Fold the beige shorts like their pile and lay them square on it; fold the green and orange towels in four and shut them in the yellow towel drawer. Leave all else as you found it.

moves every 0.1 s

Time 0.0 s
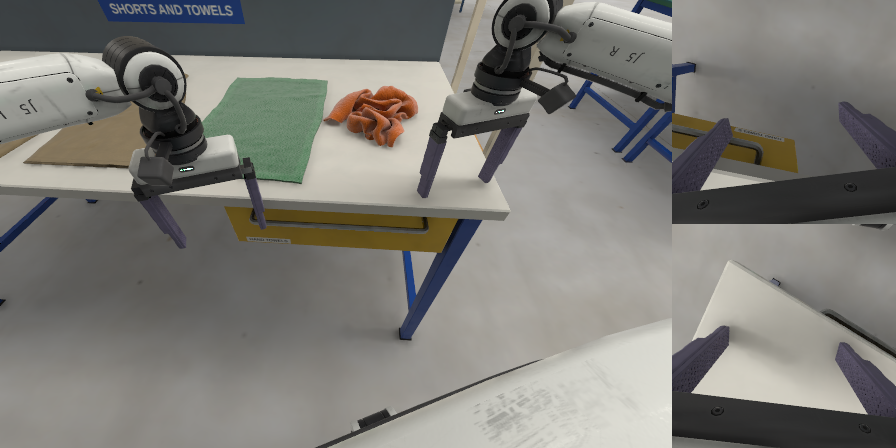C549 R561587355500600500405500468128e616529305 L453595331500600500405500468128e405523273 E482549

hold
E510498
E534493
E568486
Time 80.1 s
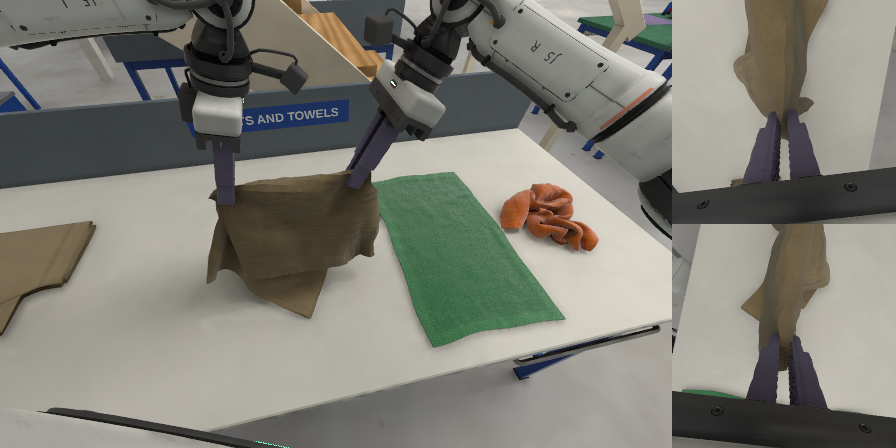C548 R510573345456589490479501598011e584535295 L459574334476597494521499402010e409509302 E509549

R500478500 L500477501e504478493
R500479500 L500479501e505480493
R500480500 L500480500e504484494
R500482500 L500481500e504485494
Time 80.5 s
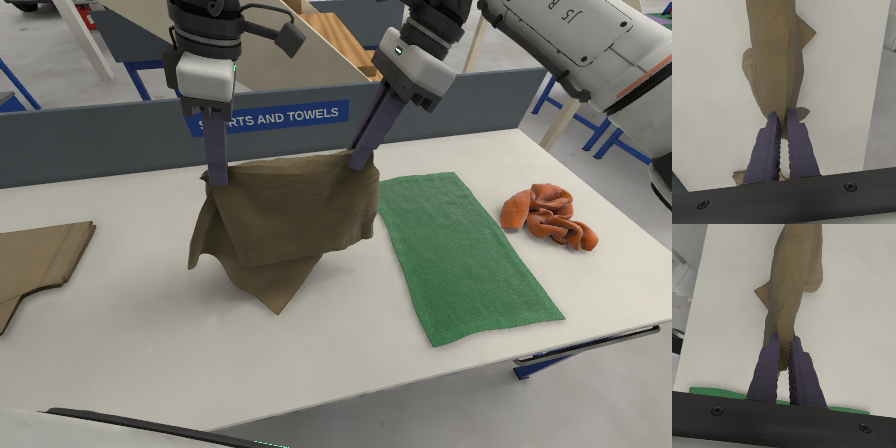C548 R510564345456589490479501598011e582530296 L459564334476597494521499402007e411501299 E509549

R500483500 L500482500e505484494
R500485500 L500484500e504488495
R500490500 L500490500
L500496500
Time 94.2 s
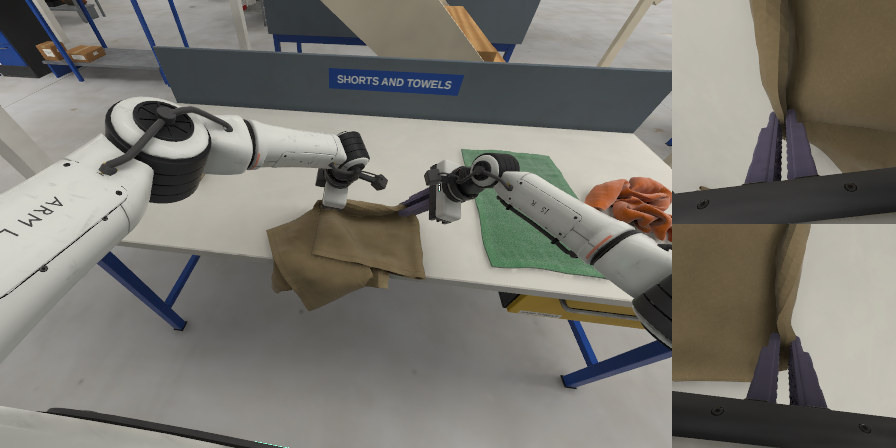C548 R547630381460581542512459591011e598565282 L496630388481589542488541409007e458539314 E509549

hold
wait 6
R500501502 L502500506502501500500
R499502503501500500500 L504501512504501499500
R499503505 L505502518506500499500
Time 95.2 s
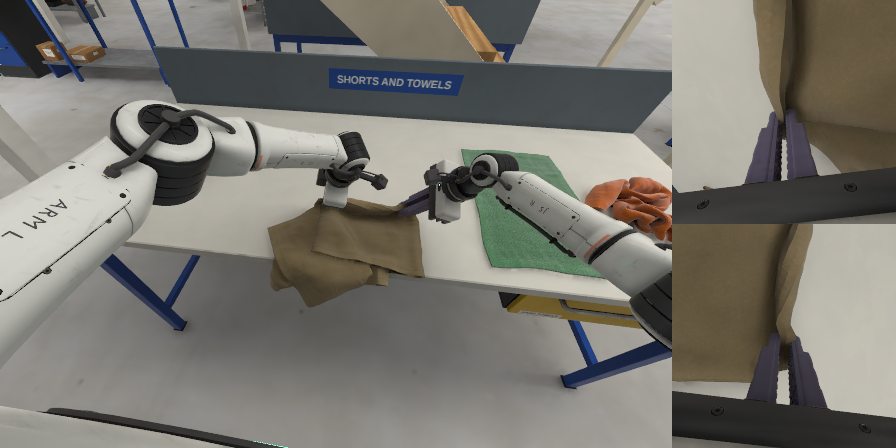C548 R547630382460581542512459590011e598565283 L497630390482588544488543410007e459540314 E509549

R499504505501500500500 L506502520507500499500
R499503506502500500500 L507502521507500499500
R499503506 L507501522507500499500
R499503505501500500500 L506502519506500499500
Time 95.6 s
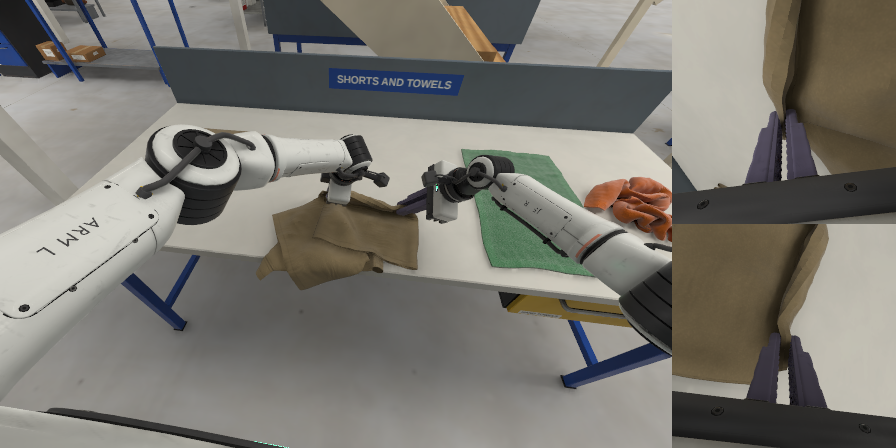C548 R547632384460580544512457590011e595566284 L500631399482583552489551415006e466546311 E509549

R499502504501500500500 L505502514505500499500
R499502502 L503500508
hold
R500500500 L500500501
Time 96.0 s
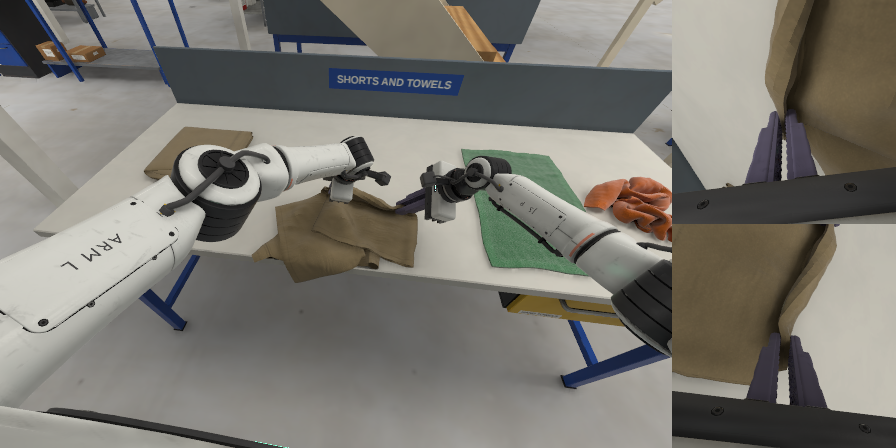C548 R546632385460580544512456589011e594566284 L501631403483581556489555417006e470550309 E509549

hold
hold
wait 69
R500499500500500500513 L500499501500500500518
R500498500500500500529 L500498501500500500534
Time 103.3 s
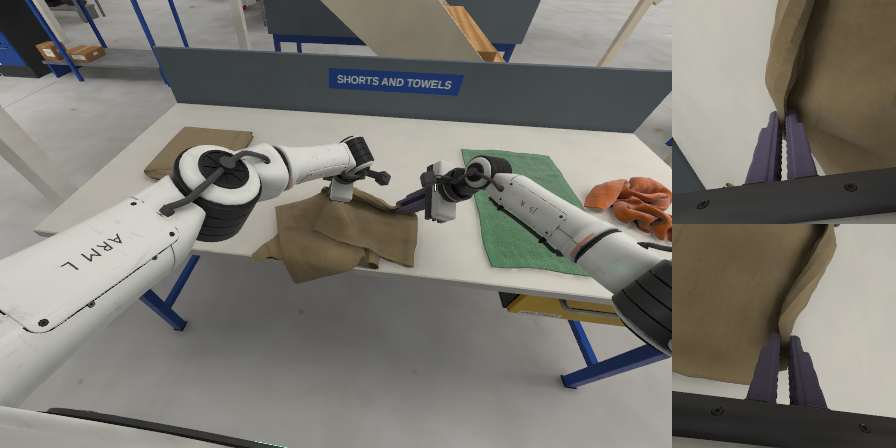C548 R547632385460580544512456589011e594566284 L501631403483581556490555417006e470550309 E509549

R501495499 L500495499
R502490497 L500490497
R504481492 L499481492
R508474487 L498474486
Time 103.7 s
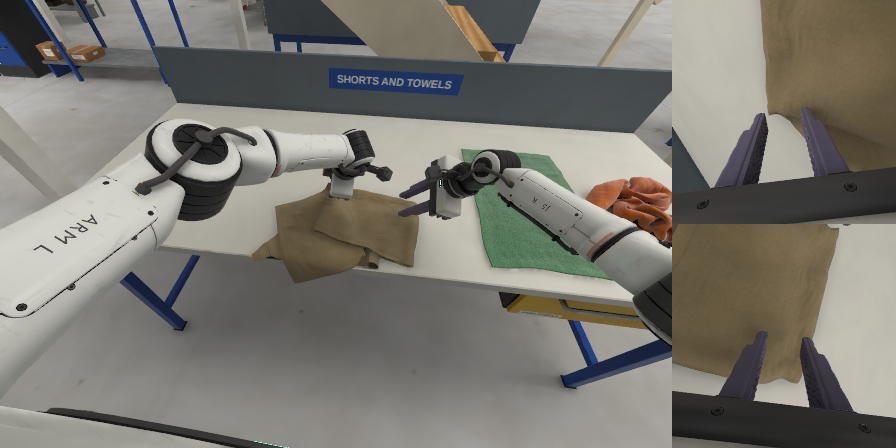C549 R548626383460580545512456589040e598565283 L501625400483581556489555417040e466544311 E509549

R509472486 L497471484
R508474487500500500500 L498475485
R504485492 L498486491
L499496497
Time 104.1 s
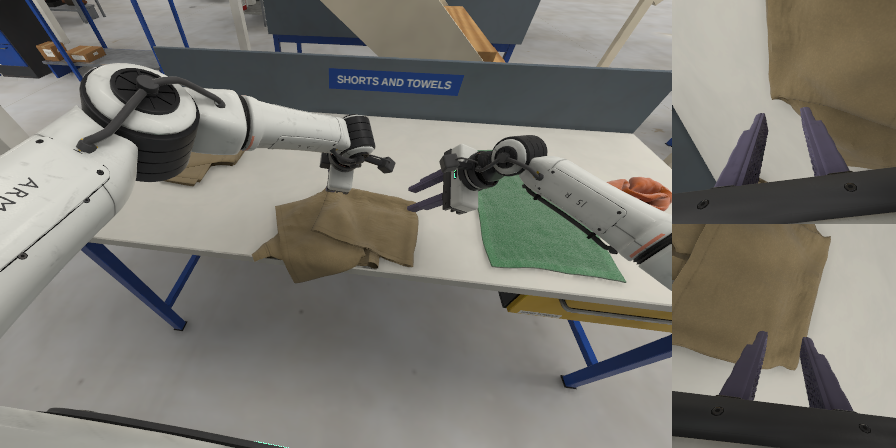C548 R551617379460580545512456589040e607561279 L500616396483581556489555417040e458532314 E509549

R500500500 L500500500
hold
hold
hold
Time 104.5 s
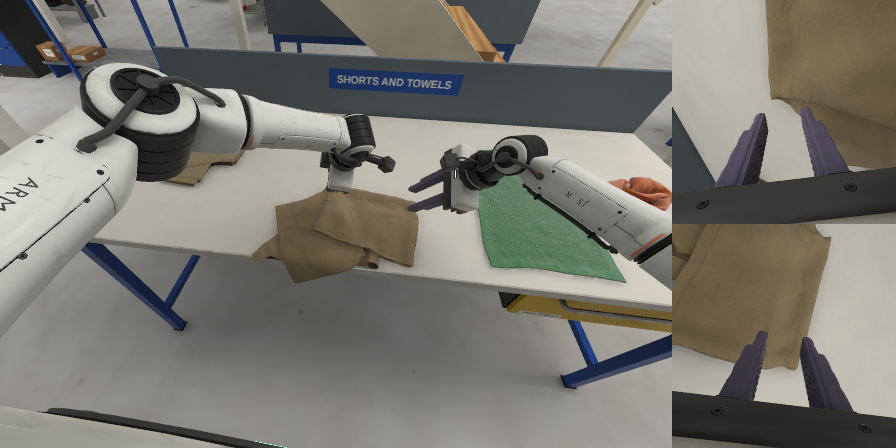C548 R551617379460580545512456589040e607561279 L500616395483581556489555417040e458532314 E509549

R500498500498503500500 L496499498498499498500
R501496499497507501500 L492497496496498496500
R500494497496508502500 L489496495496497495500
R500495496496509502500 L490497493496497494500
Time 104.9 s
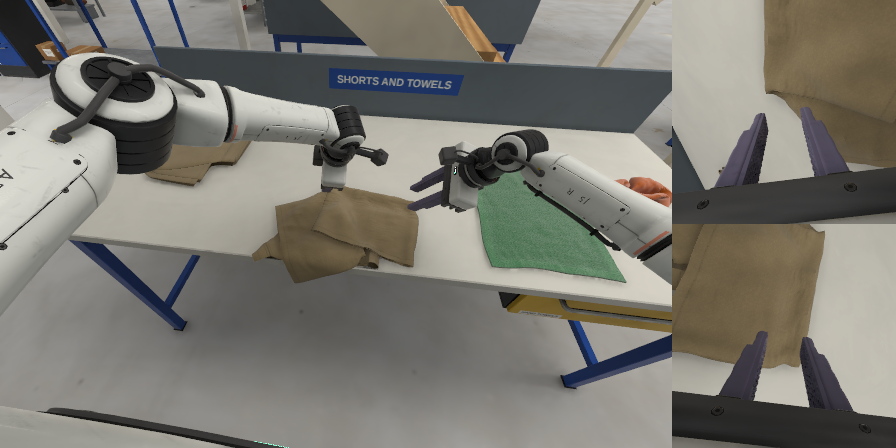C548 R551615378463581545521461590040e607560279 L497615394486585551495551414040e453530315 E509549

R500495497496509501500 L490497493495497494500
R499496496496509501500 L489496493495497494500
R498496495495510502500 L488497491495497493500
R498496494495511502500 L488497490494496492500
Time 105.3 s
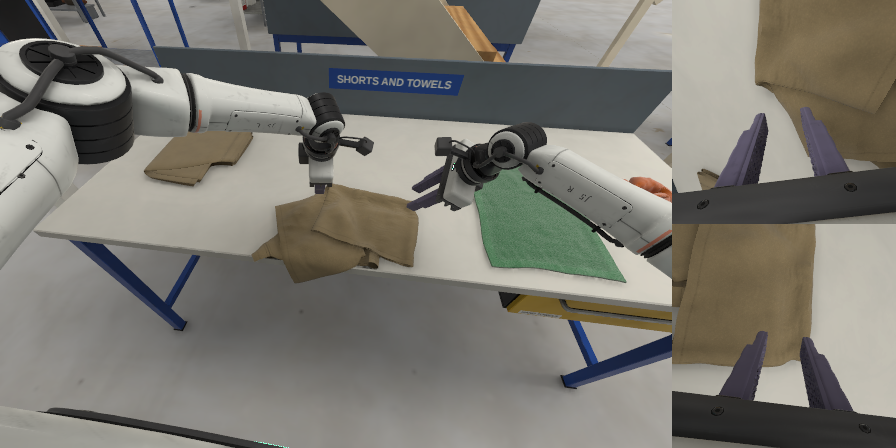C548 R550614376467584544535467588040e608559280 L492613390493589544504545411040e443528315 E509549

R497495494495511502500 L487497490494496492500
R497496493494512502503 L486497489494496492503
R496497492493513502500 L485498487493496492500
R495498490493514503500 L484498487493495491500
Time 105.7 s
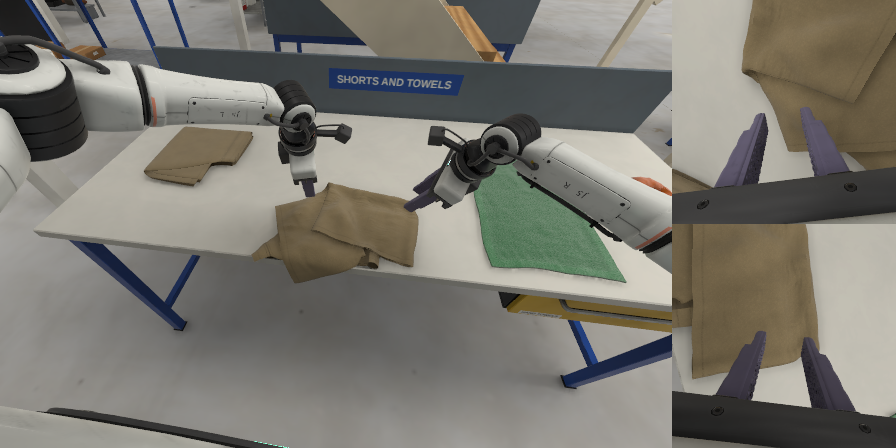C548 R549612373473587542552477582043e607557280 L486612385502593536515535408040e432526314 E509549

R495498489493514503500 L484499485492495490500
R494498489493515502500 L484499484492495490500
R493498488493516502500 L483499483492495490500
R492499487493516503500 L482499483492495490500
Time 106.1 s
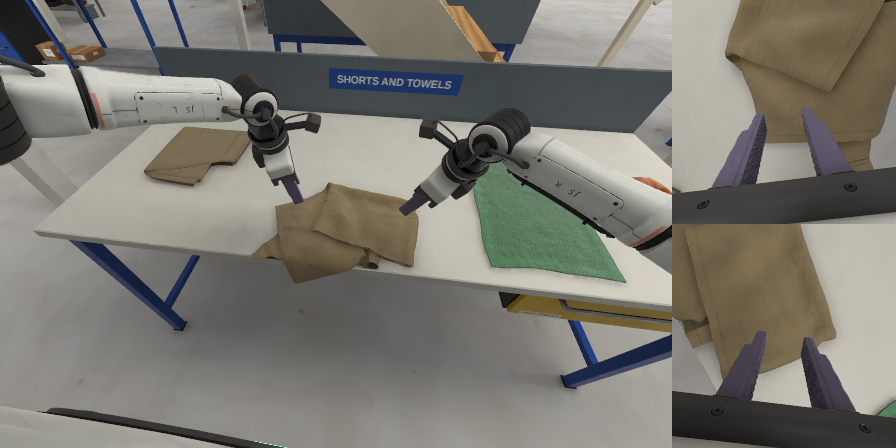C548 R547611368478590539569485571043e606556281 L479612379513596527526523406043e418527311 E509549

R491500486492516503500 L482500482492495489500
R491500485492516503503 L482500482491495489500
R491500485492516503500 L481500482491495489500
R491501485493516503500 L482500481492495490504
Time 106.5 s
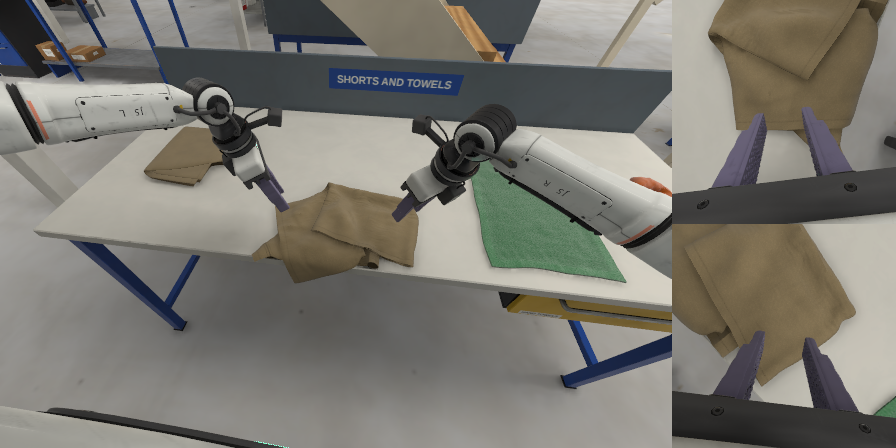C548 R542611361484593532586497551046e604557283 L470611370529595515536504407043e405530305 E509549

R490502486498515503500e500501500 L482501482497494492500e471501483
R490504486503515502500 L482503484501493493507
R490505486506515501500 L483505483502494494500
R488507486506515501500 L483508483502494495505
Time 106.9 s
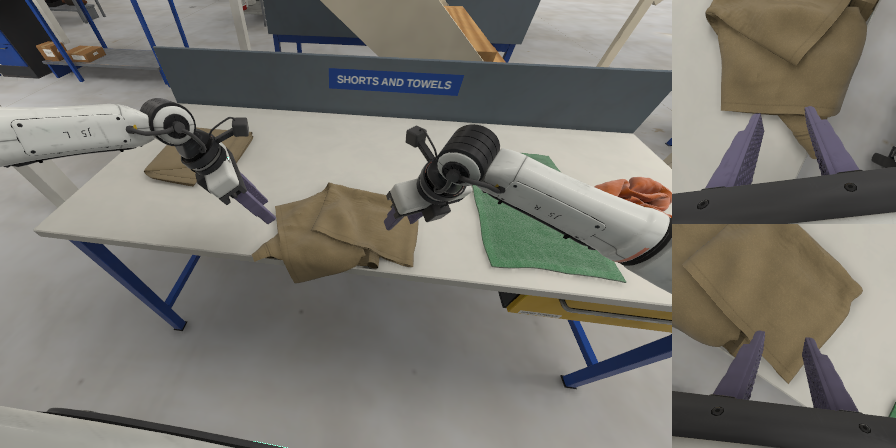C548 R538613355489591540595498530046e604559282 L463613362536591519545501411054e392531296 E509549

R488510486506514501500 L484510484503494495500
R487511485505513501500 L485511484503495495500
R487512485505512501500 L486511484502495495500
R488511486505511501500 L487512485502495496504
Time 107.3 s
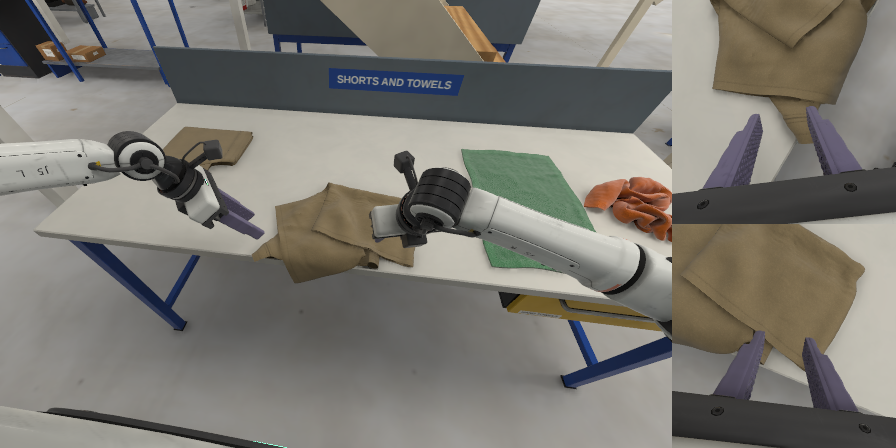C548 R533618348496587549599498511046e602564281 L456618355541587526553501415058e383534285 E509549

R489511486505511501500 L488512485502496496500
R489511487504510501500 L489511486502496496500
R489511487504509501500 L489511487502496496500
R489511488504509501500 L490510487502496497503
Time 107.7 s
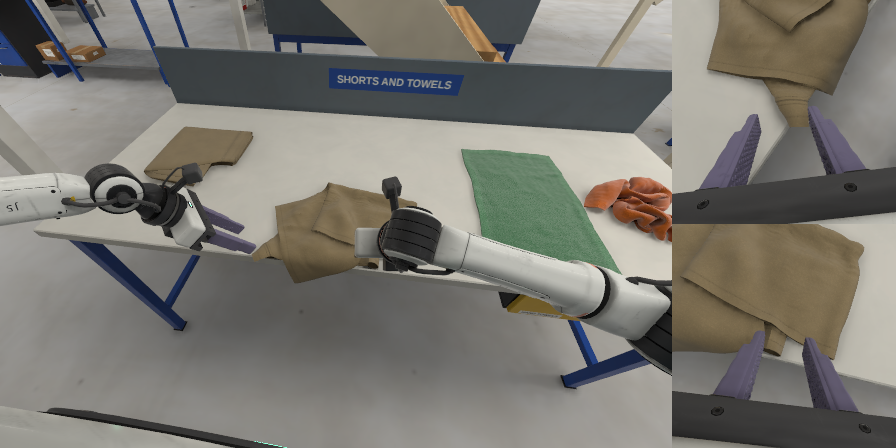C548 R528622342502584555600500496046e597571280 L451623349544584532558501418061e377536277 E509549

R490511488503509500500 L491510487501496497500
R491509489503508500500e487505503 L491509489501497497500
R495506493e494500503 L494506493
hold
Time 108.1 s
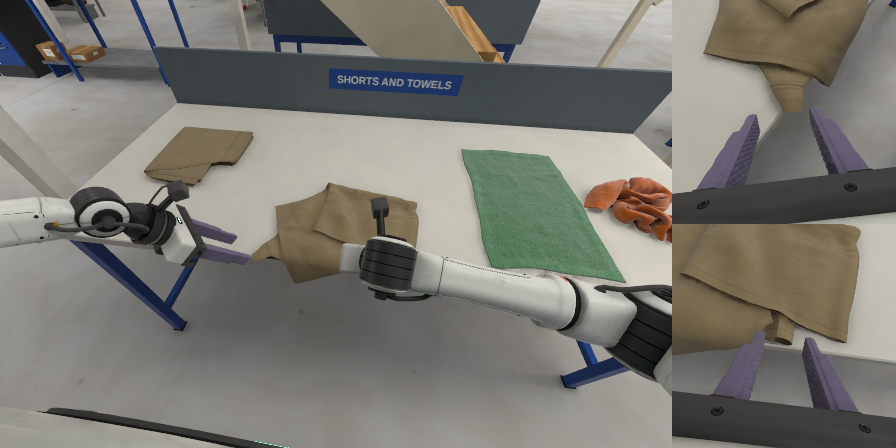C548 R525626339507582557599500487046e593574281 L449626345546582535561500421060e374537271 E509549

L501501500500500500500
hold
L500500500
R500500501500500500497 L500500500
R500502502 L504502501500499500500
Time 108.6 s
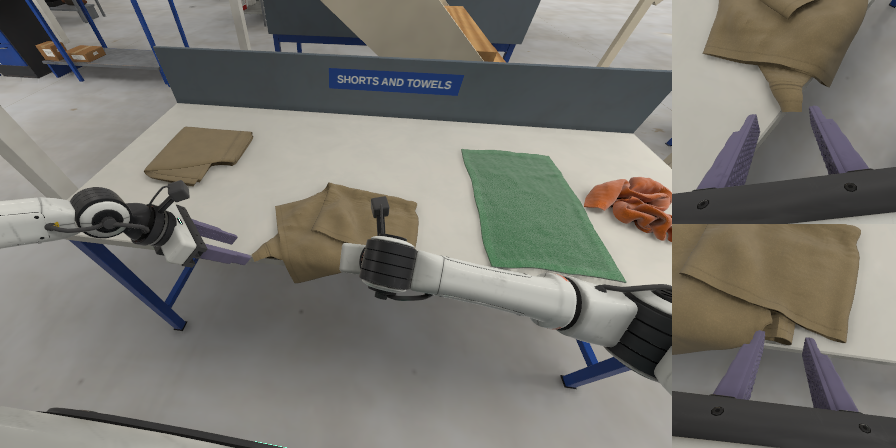C548 R525626339507582557599500487046e592574281 L449626345546582535561500421060e374537271 E509549

R501505504 L508505503
R501508505 L511508503500498500500
R502509506500500500495 L511510504500497500500
R501510507 L512512504
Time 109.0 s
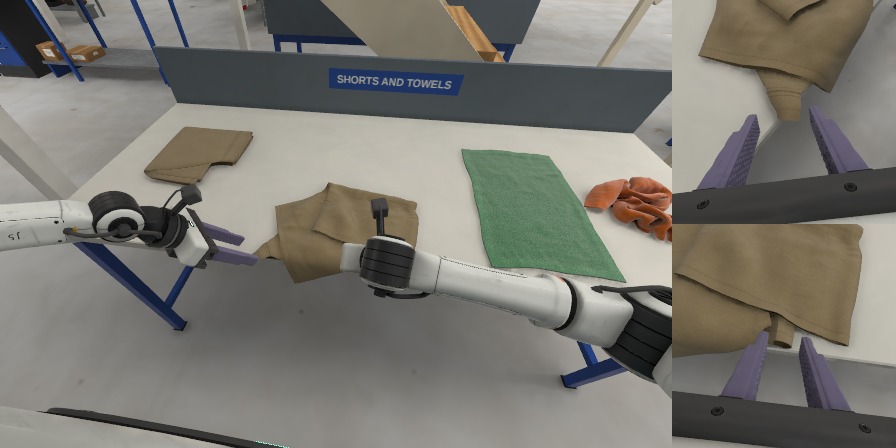C548 R525628341507582557599500487038e592574280 L453629347545582536563500422060e376538275 E509549

R501512508 L512513504500498500500
R501512507 L511513505500498500500e509503514
R501512506 L509512505e509503513
R501511505 L506511505e508503511
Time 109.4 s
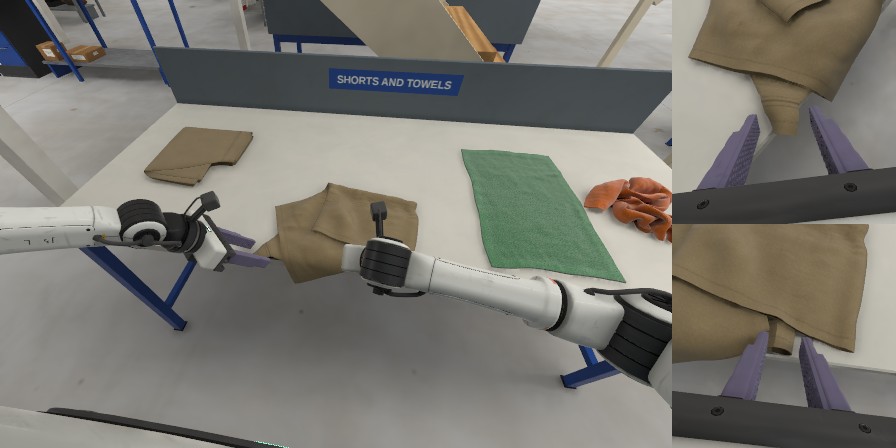C548 R526634344507582557599500487038e591576280 L458635349544582537565500424060e380540281 E509549

R500509504 L504509504
R500505502 L502505503
hold
hold
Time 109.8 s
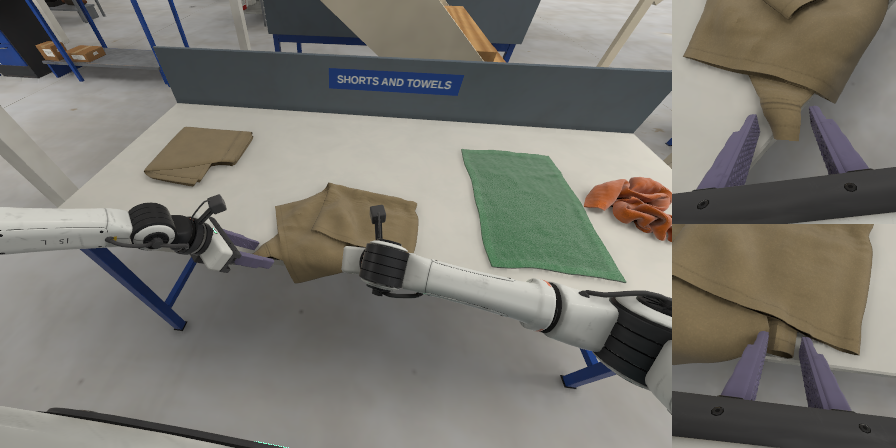C548 R526636345507582557599500487038e591576280 L459637350544582537565500424060e382541283 E509549

R500500500
L500499500500500500489
hold
hold
hold
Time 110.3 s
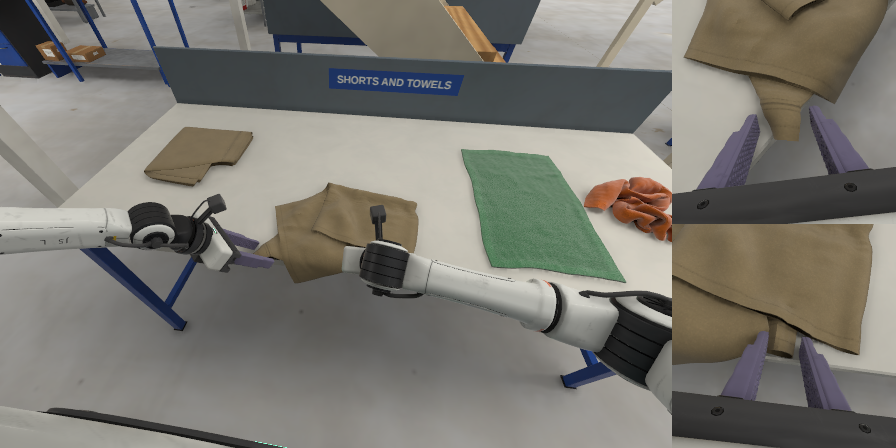C548 R526636345507582557599500487038e591576279 L459637350544582537565500424053e382541283 E509549

hold
hold
L500500500500500500488
hold
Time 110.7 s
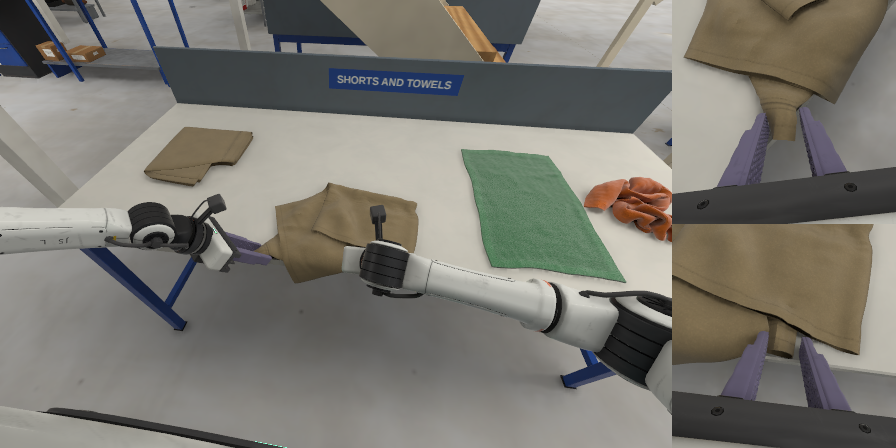C548 R526636345507582557599500487038e591576279 L459637350544582537565500424038e382541283 E509549

L500500500500500500490
L500500500500500500490
L500500500500500500497
hold
hold
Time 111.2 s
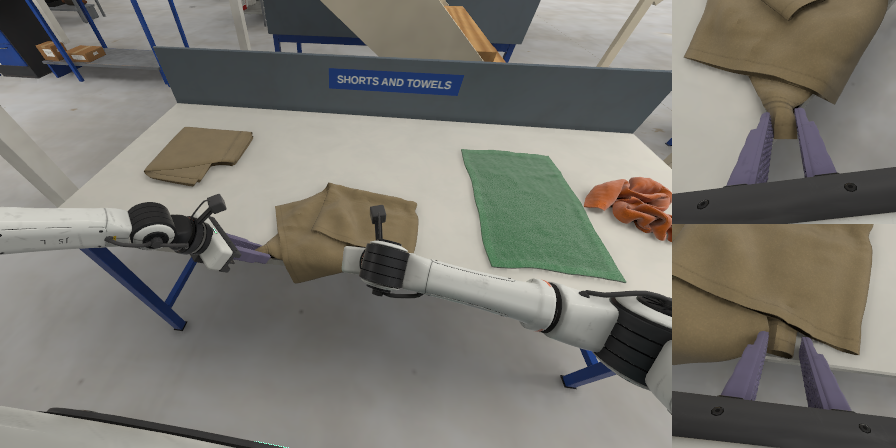C548 R526636345507582557599500487038e591576280 L459637350544582537565500424025e382541283 E509549

hold
L500500500500500500490
L500500500500500500490
L500500500500500500497
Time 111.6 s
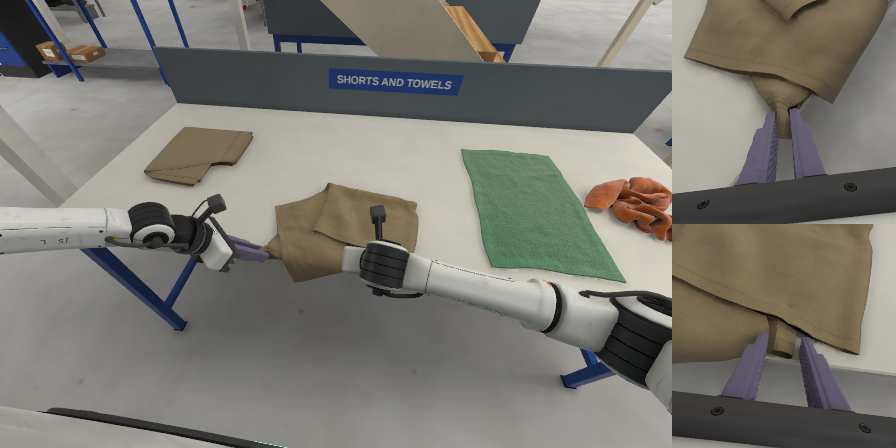C548 R526636345507582557599500487038e591576280 L459637350544582537565500424012e382541283 E509549

hold
L500501500500500500494
L500500500500500500494
L500500499
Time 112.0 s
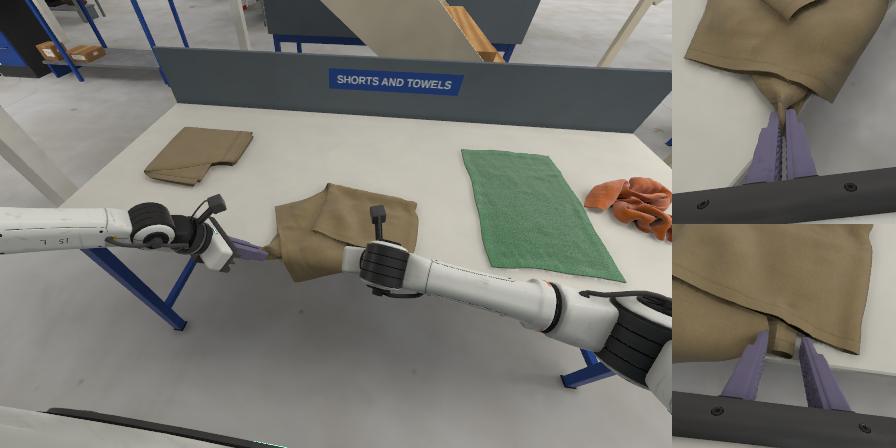C548 R526636345507582557599500487038e591576279 L459637350544582537565500424006e382541283 E509549

hold
hold
L500500500500500500490
hold
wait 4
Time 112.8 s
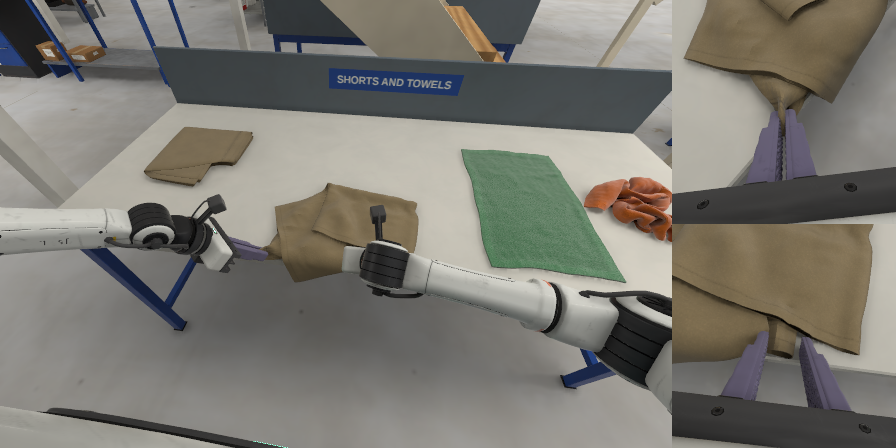C548 R526636345507582557599500487038e591576279 L459637350544582537565500424005e381541283 E509549

R500502500
R500503500
R500503500
R500503500
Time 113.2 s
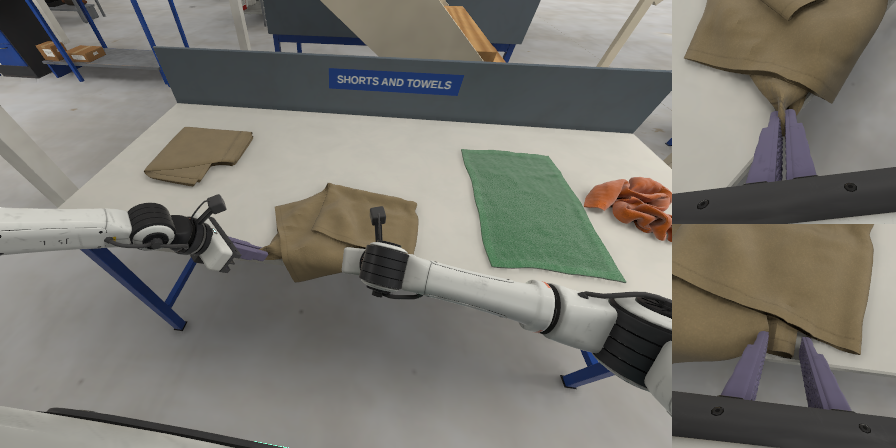C548 R526637345507582557599500487038e591577279 L459637350544582537565500424005e381541283 E509549

R500503500
R500503500
R500503500
R500503500500500500492
hold
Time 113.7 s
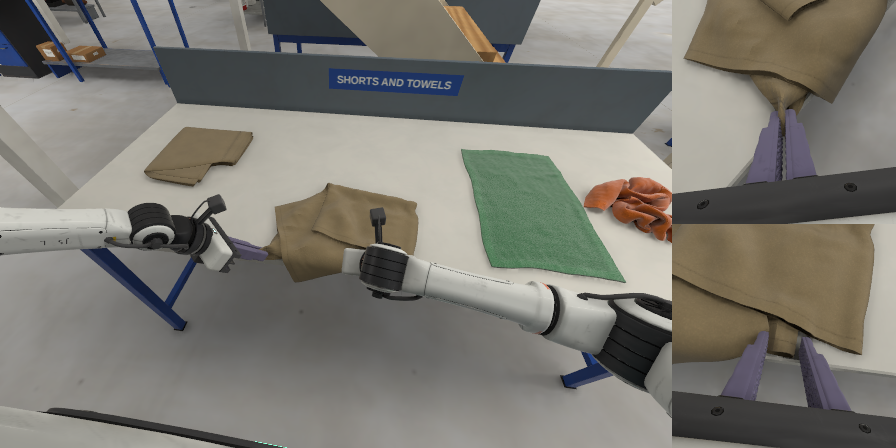C548 R526638346507581558599500487038e591577279 L459637350544582537565500424005e382541283 E509549

hold
hold
R501503499499500499490
R500504500499500499490
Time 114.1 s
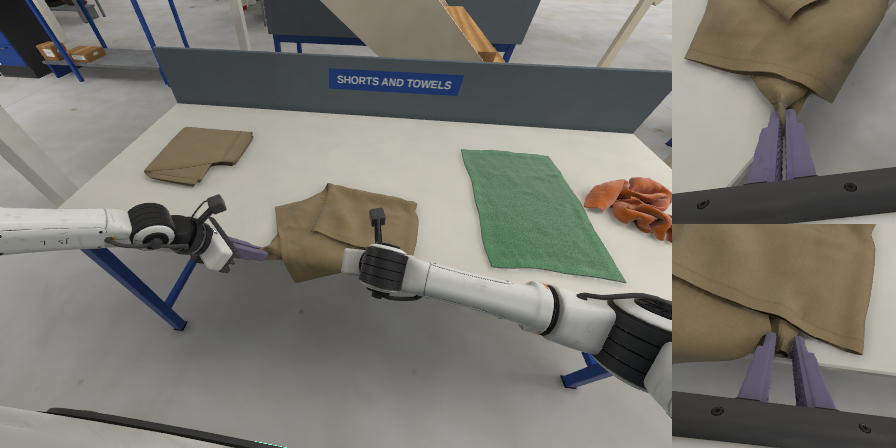C548 R526638346507582557599500487020e591577279 L459637350544582537565500424005e382541283 E509549

R499504500499500500494
hold
R500503499499500500494
R499503499
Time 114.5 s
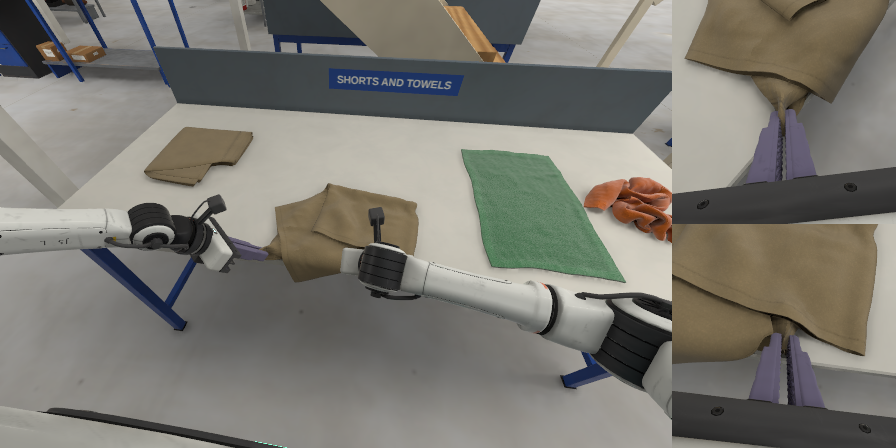C548 R525638346507582557599501487008e590577279 L459637350544582537565500424005e382541283 E509549

R498504500
hold
R498503499499500499495
R498503499
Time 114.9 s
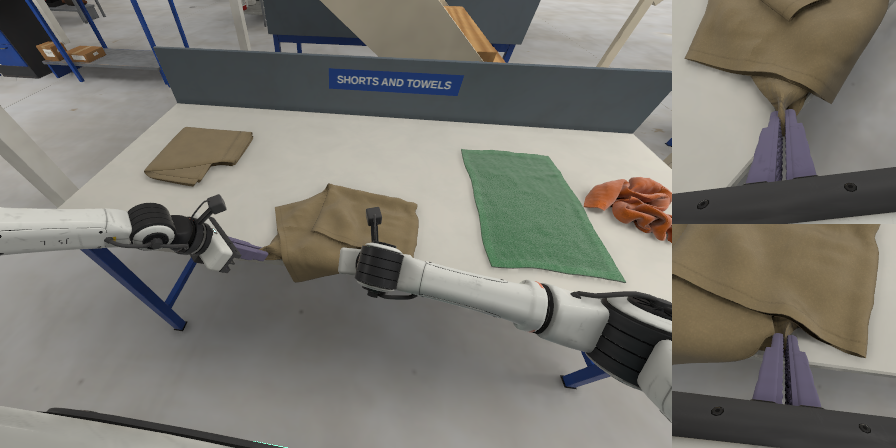C548 R524638346508582557599500487004e589577280 L459637350544582537565500424005e382541283 E509549

R498504500
hold
R499503499
R500503499
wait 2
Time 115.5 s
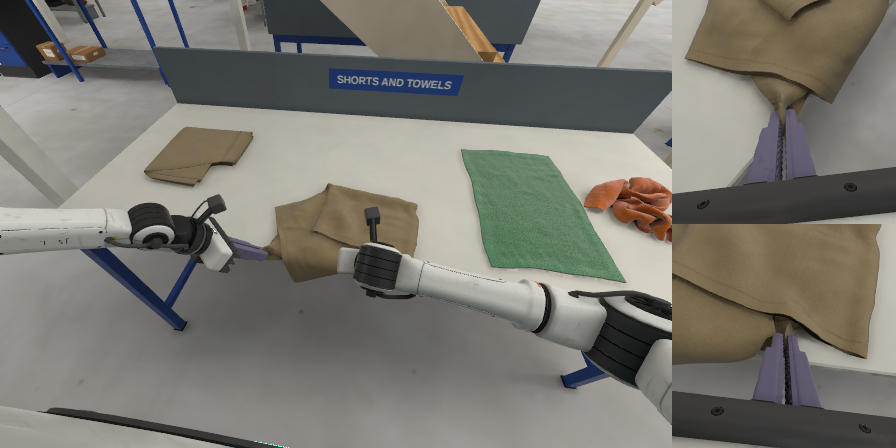C548 R524638346508582557599500487004e589577280 L459637350544582537565500424005e382541283 E509549

R500494499e503492504 L499491500
R500484499499500501500e505483509 L498482500
R500477499e505482509 L498478501
R500476499 L498477500
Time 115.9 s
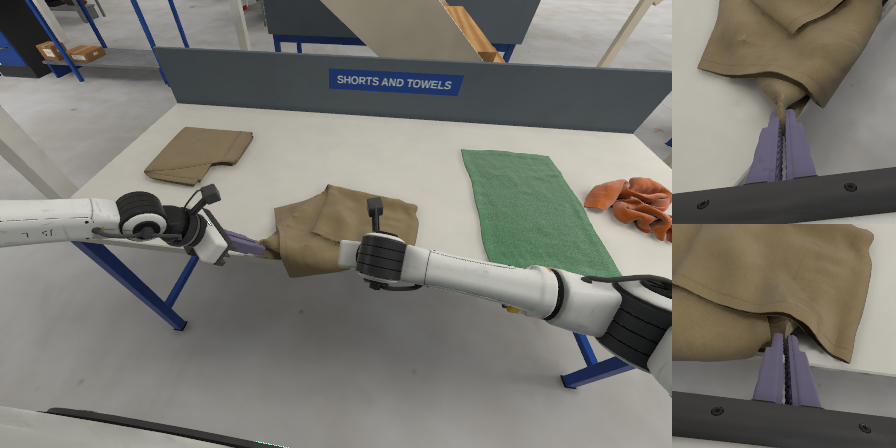C548 R524631345507582557599501487004e590572283 L458630350544582537565500424005e380539281 E509549

R500474500 L498476501500499500500
R501473501 L499474502500498500500
R501471503501499500500 L500472504500497499500
R501470504 L500471506501496499500
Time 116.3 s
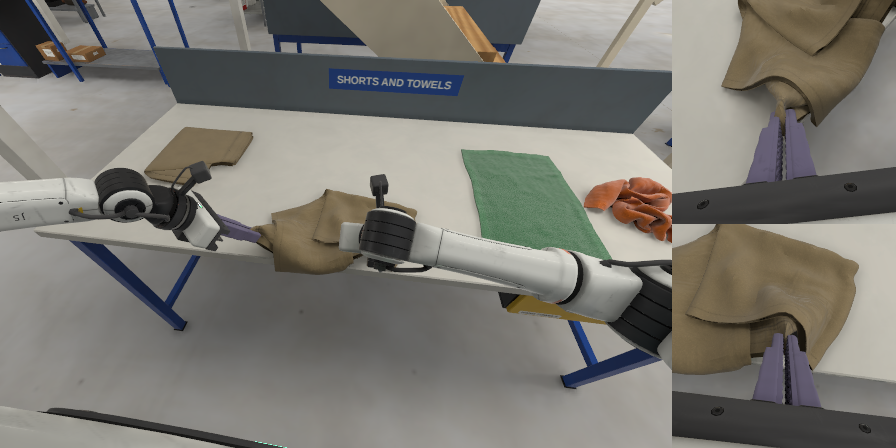C548 R524619346506582557599501488004e591567285 L457618351543581539567500426005e378536277 E509549

R502468506502499499500 L500469509501495499500
R502467508502499499500 L500467511501495499500
R502465510502498500500 L500464513501495499500
R503462511 L500462515502494499500
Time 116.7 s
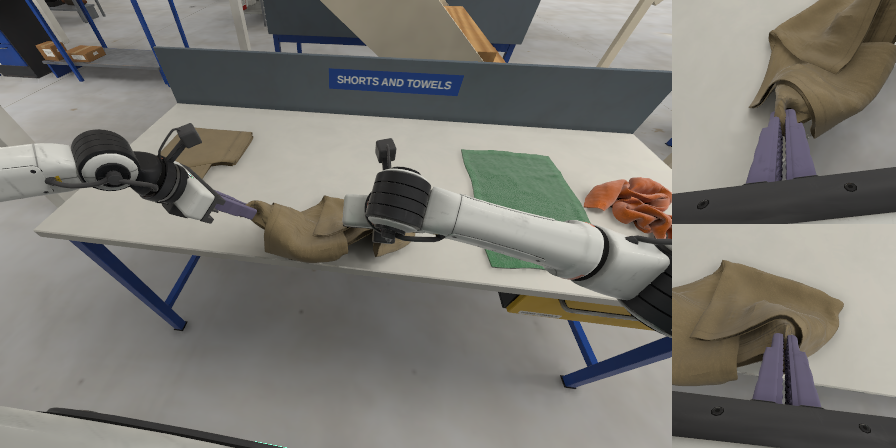C548 R525606349506580559599501490004e593561287 L457605355541580543572500431005e377533276 E509549

R504460513502498500500 L501461516502494499500
R504459515 L501460518502494499500e504487505
R505459515502499499500 L500458519501494499500
R504457515502498500500 L500456519501494499500
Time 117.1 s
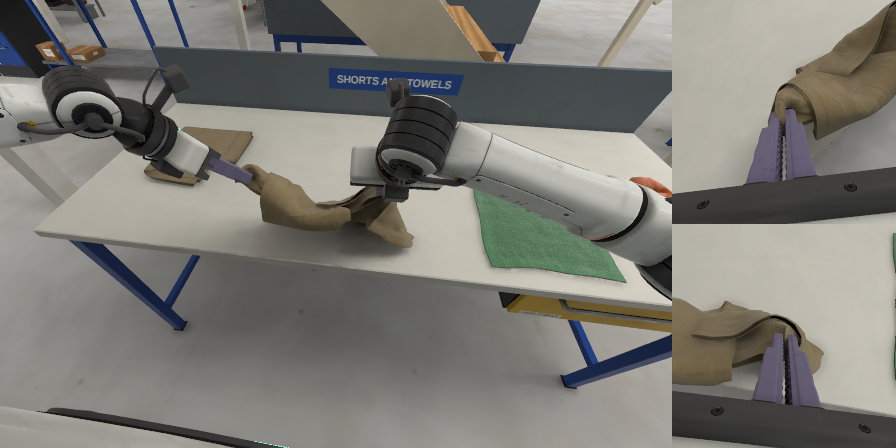C548 R527586356504579561600500493004e593552290 L458585364538579548579500438005e378528278 E509549

R504456514503498500500 L500455517502493498500
R505456513503498500500 L500455515502493498500
R504456510 L500456512502494499500
R503455508502498500500 L500456510502494499500e506485505
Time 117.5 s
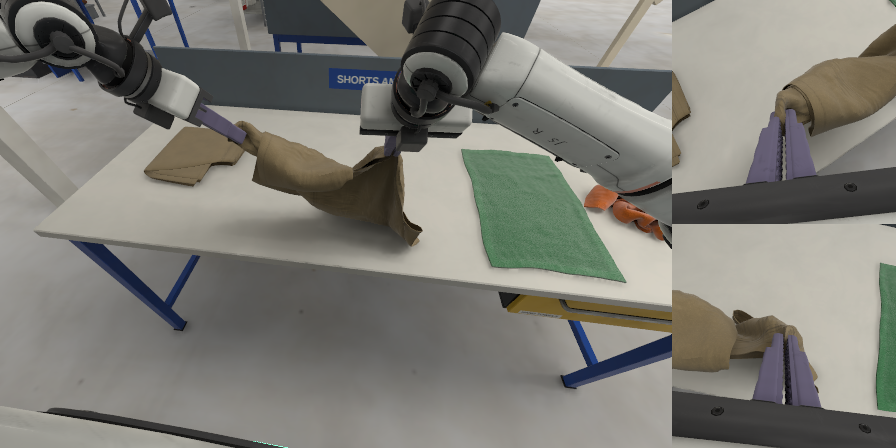C548 R528567361502577564600501495004e593542292 L458566370535577554584500446005e381523281 E509549

R502456507503498499500 L499456508502495499500e506482503
R503457506503498499500 L499456506502495499500e506485503
R502458505502498500500 L499459505502496499500e507486504
R502459505502498500500 L500460505502496499500
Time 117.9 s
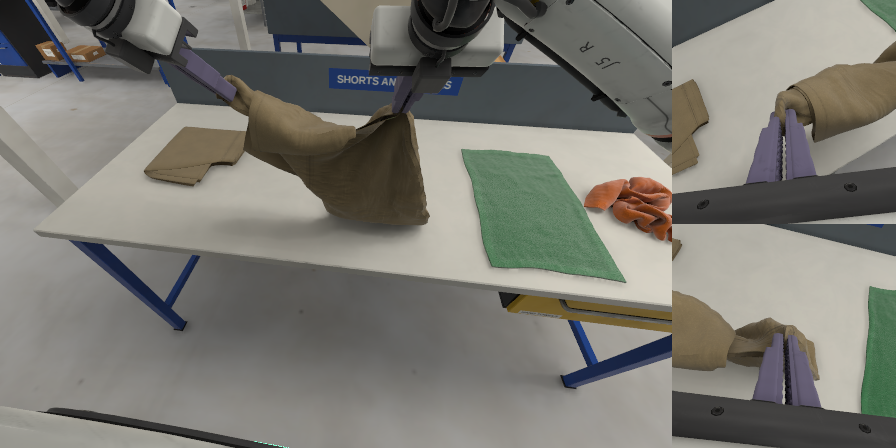C548 R529548364500575566600501499004e591532293 L457547373532575558587500451005e383516282 E509549

R502462504502498500500 L500462505503496499500
R502465503503498500500 L499464504502496499500
R501466503 L499466503502496500500
R501468503502499500500 L500468503502497500500
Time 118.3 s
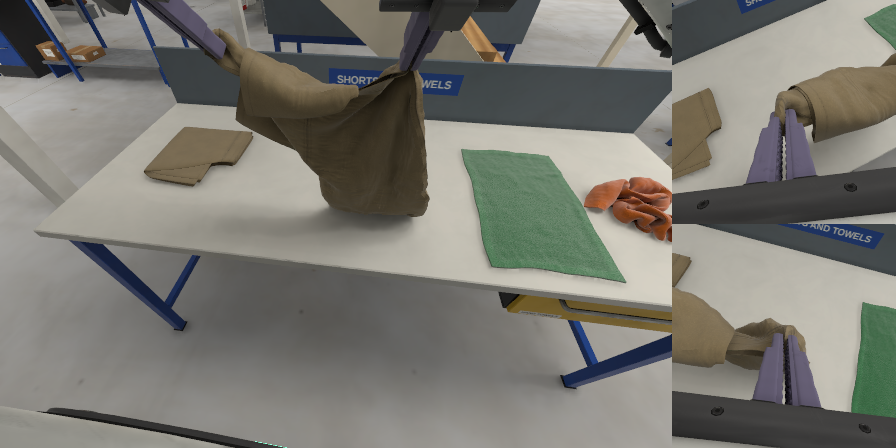C548 R530533365499573568600501501004e590524293 L457532374530573562590500456005e386511284 E509549

R501470502502498500500 L500470503502497499500
R501472502 L499472502501497499500
R501473502502499500500 L499473501501497499500
R501474501502499500500 L499475501502497500500
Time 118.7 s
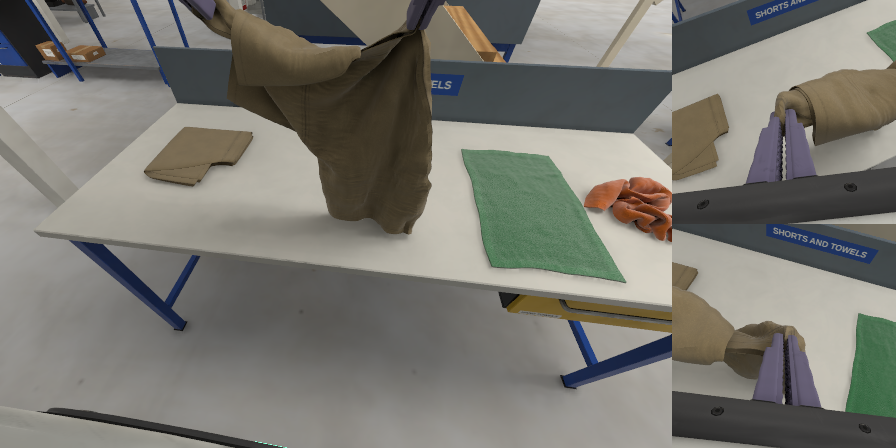C548 R530521366497572570600501503004e587517292 L457520375528572564592500460005e389506285 E509549

R501475501502499500500 L500475501502497500500
R501478500501499500500 L500478501
R501487500 L500487501501499499500
R500495500 Le501495498
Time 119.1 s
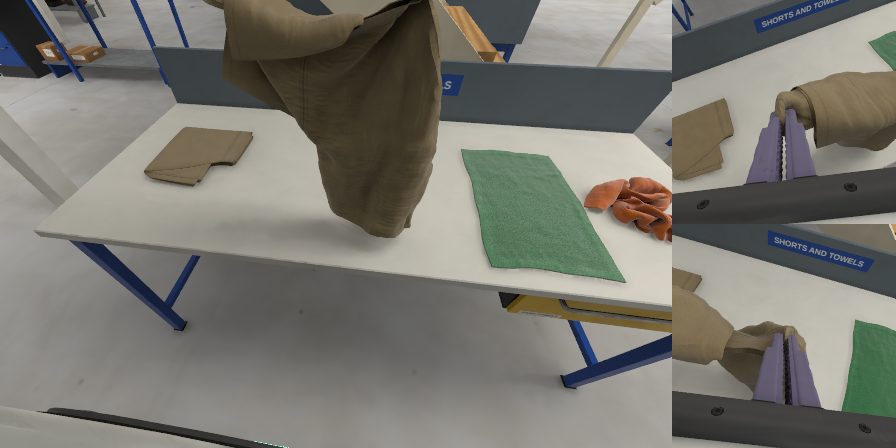C548 R531514366496571570600501504004e586512291 L457513375527570566592500462005e392503286 E509549

hold
hold
hold
hold
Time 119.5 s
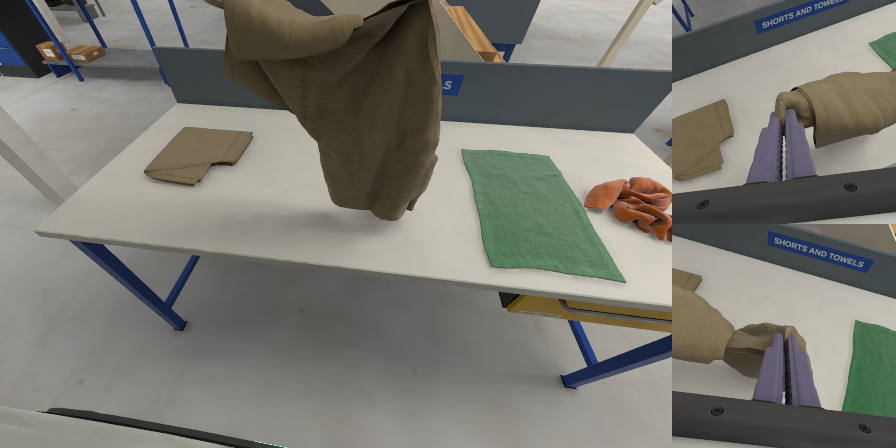C548 R531514366496571570600501504004e586512291 L457513375527570566592500462005e392502286 E509549

hold
R496509499502497500500 L501487499501502500500
R491519499504494500500 L503474499502504499500
R488526499505493500500 L506467499503506498500
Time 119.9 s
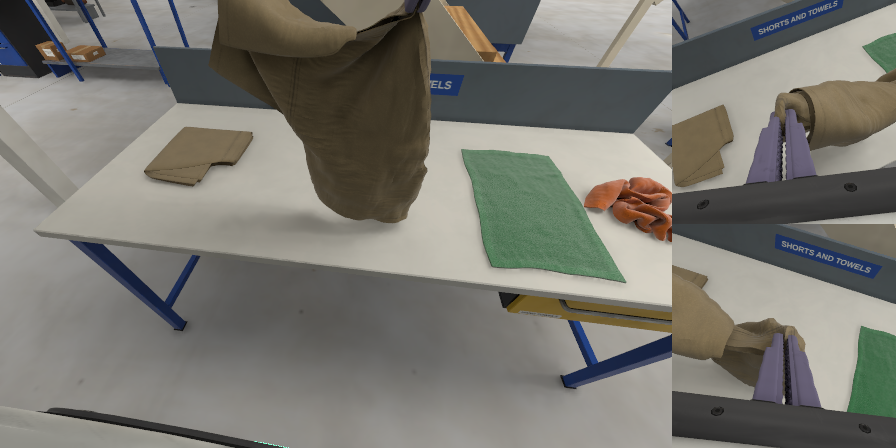C548 R528519366493568573600500510004e588516292 L458506375531569565591500458005e393501286 E509549

R485528498505492501500 L508465499504506498500
R480530497505490501500 L511464498504507498500
R477531497506489501500 L514464498504509498500e512486502
R473530498507489501500 L517467498504509498500
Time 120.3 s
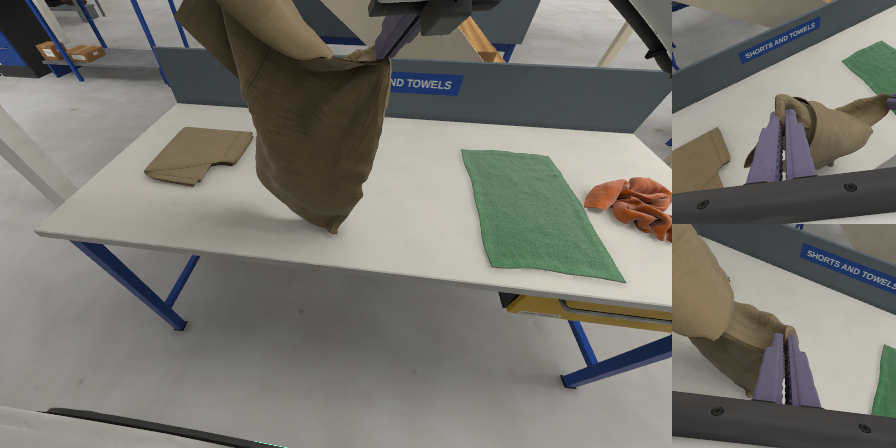C548 R519532365481561577597500524004e593527292 L463491375540565564585500447005e398496287 E509549

R469529499506489502500 L519470497505508497500
R466527501505490502500 L522474497504507497500
R464524503505491502500 L523477497504507497500
R466520504505492502500 L525481497503507498500
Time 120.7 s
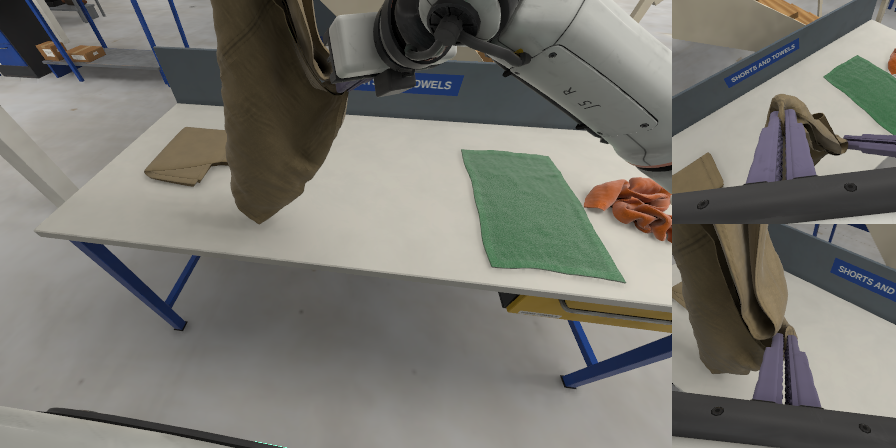C548 R504544366468555578593500538004e591537293 L473480373549560563578500438005e404492289 E509549

R469517504505492502500 L523486497503506498500
R472513503504493501500 L522490496503505498500
R476510503503494501500 L518493497502504498500
R485505502 L511496498
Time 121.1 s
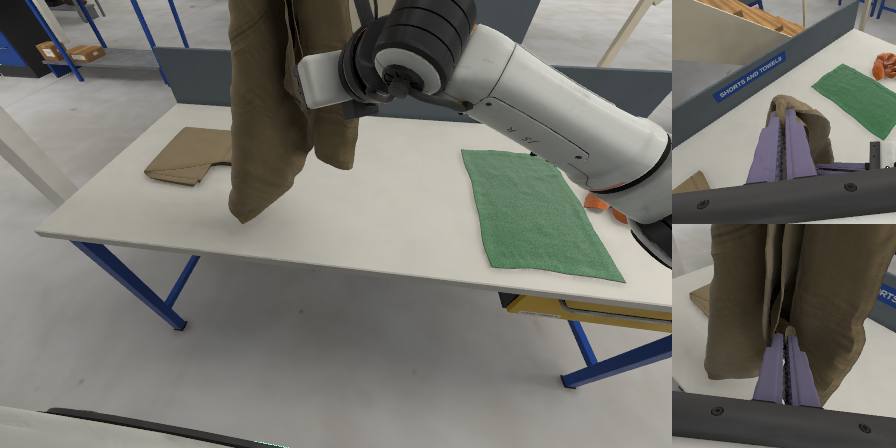C548 R493549367460550577589500546004e587543294 L481477372555558561574500433005e408490291 E509549

L504498499501501499500
hold
hold
hold
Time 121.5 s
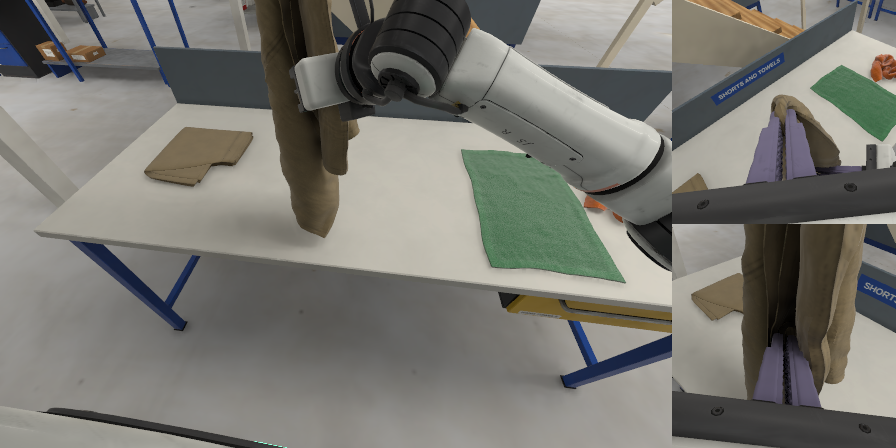C548 R493549367460550577589500546004e586543294 L482477372555557561574500433005e408490291 E509549

hold
hold
R498499490498501499500 L496501508500498500500
R496497480496502498500 L492504517500497500500
